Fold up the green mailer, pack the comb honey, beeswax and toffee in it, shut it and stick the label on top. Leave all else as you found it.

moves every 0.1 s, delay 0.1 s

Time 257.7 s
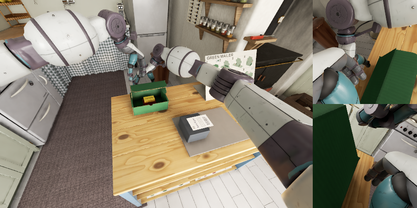C545 R483621420499600493401498486105t521495653i530621655m505621654e572564340 L476582390495595469457470415088t521496653i530388654m506388654e384535304 E487545

L518502506490496511500
L509499504
L501500500
hold
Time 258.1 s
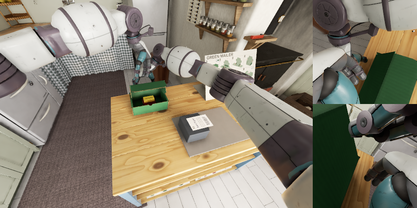C545 R483621420499600493401498486105t521495653i530621655m505621654e571563340 L481582392485590458465455417088t521496653i530388654m506388654e399529312 E487545

hold
hold
hold
R501501500 L502501501
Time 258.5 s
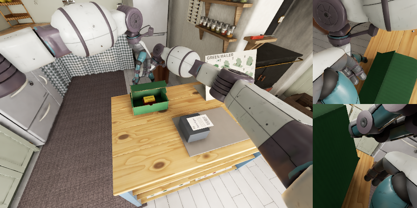C545 R483621420499600493401498486105t521495653i530621655m505621654e571564340 L481581392486590458465456417088t521496653i530388654m506388654e399529312 E487545

hold
hold
hold
hold
R502500494 L499511494
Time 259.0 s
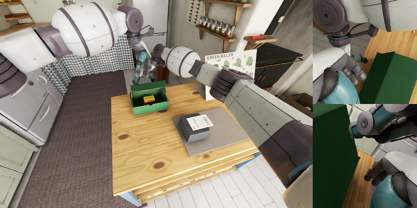C545 R483621420499600493401498486105t521495653i530621655m505621654e572564340 L481582392486590458465456417088t521496653i530388654m506388654e400529313 E487545

R504500487 L498523488501500500500
R506501484 L497529484502499499500
R505499485 L498526483504498497500e479513489
R503499490 L499524480509497495500
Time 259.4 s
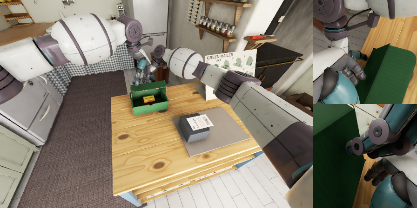C545 R485621415499600494401498486105t521495653i530621655m505621654e577565338 L481590387487591461465458416088t521496653i530388654m506388654e395533310 E487545

L501521478514496493500
L501518482516497489500i500500501
L500515488516500485500i500501501
L500512494514503483500
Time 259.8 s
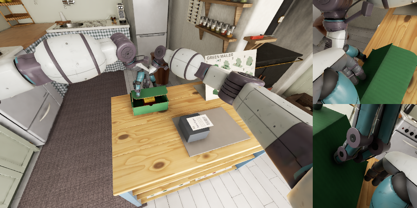C545 R485621413499600493401498486105t521495653i530621655m505621654e580566338 L482600380503598482464484408088t521496653i529388655m506388654e377544299 E487545

L500511498511506483500e472528472
L500510501509508484500t501498500m500501500e478524476
L499509503508510485500t501493500i500503500m500502500
L500509504507512486500t501491500i500504500m500503500
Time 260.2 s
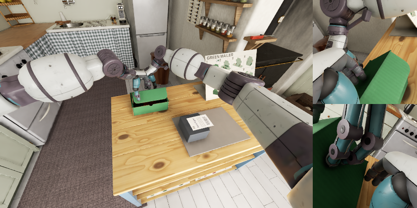C545 R485621413499600493401498486105t521495653i530621655m505621654e580566338 L482603380523597494453506412087t522496653i530389655m506389654e368553289 E487545

L500509506507513488500t500494500i500502500m500502500
L500509506507513491500t499494500i500503500m500503500
L501507506506512493500
R501501500 L501505505504508496500t498497500i501501500
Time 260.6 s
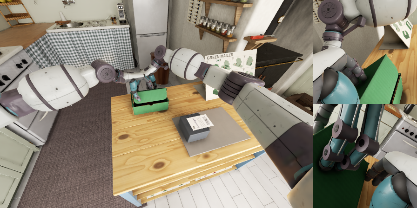C545 R485621413499600493401498486105t521495653i530620655m505621654e580565338 L483606382535594497440520423081t523493653i529392655m506392654e366562285 E487545

hold
Ri500501500 Lt498498500i501499500
Lt498498500
L500501502501502499500t498499500i500499500m500499500
